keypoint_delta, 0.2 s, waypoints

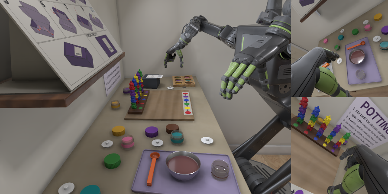R 148 261 1133, 0 100 -1, -99 0 15, 51, tips 15 1 124, 15 92 126, 7 43 74, -10 40 66, -22 39 60. L 248 185 478, 0 100 0, 99 0 15, 96, tips 15 12 123, 21 -106 124, 4 -106 125, -13 -107 122, -28 -104 102. Base. Camera 458, -2 37 93, 100 6 0

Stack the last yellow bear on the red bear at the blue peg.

done
